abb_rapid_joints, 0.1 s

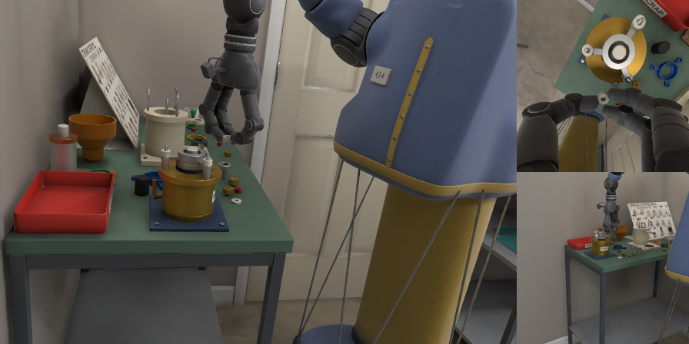R joints 129 20 -119 124 -58 23 -91, 588 -12 157, -1 -1 -100, 21 -98 0, 7, tips 0 -18 158, 15 16 160, -15 9 159. Torso joints 624. Camera 1015 742 400, -53 -78 -33, -85 52 13
MoveAbsJ [128.9,19.5,-118.9,123.9,-58.5,22.8,-90.9], vmax, fine, tool0;
g_MoveTo 7.5;
Set_thumb [0.0,-17.5,158.0];
Set_index [15.2,15.7,160.0];
Set_middle [-15.2,9.2,159.1];
Set_torso [623.8];

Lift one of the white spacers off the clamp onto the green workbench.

MoveAbsJ [126.8,16.7,-117.4,125.6,-57.5,20.3,-86.1], vmax, fine, tool0;
g_MoveTo 4.4;
Set_thumb [0.0,-16.1,156.9];
Set_index [15.2,13.3,158.8];
Set_middle [-15.2,9.2,159.0];
Set_torso [625.2];
